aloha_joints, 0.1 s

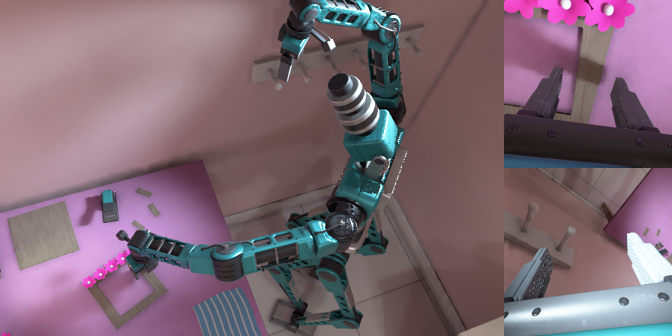R joints 158 10 -117 61 153 -115 48, 350 -77 605, 0 0 -100, 0 100 0, 94. L joints 87 44 -124 50 -67 61 -24, 542 439 30, 0 1 -100, -42 -91 -1, 62. Torso joints 177. Camera 143 920 1747, 12 -49 -86, -91 -41 10
[1.521, 0.765, -2.172, 0.877, -1.165, 1.072, -0.419, 0.66, 2.760, 0.181, -2.049, 1.060, 2.675, -2.011, 0.840, 1.00, 0.177]

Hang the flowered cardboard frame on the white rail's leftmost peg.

[1.508, 0.759, -2.168, 0.866, -1.163, 1.066, -0.424, 0.66, 2.760, 0.182, -2.049, 1.060, 2.675, -2.011, 0.840, 1.00, 0.177]
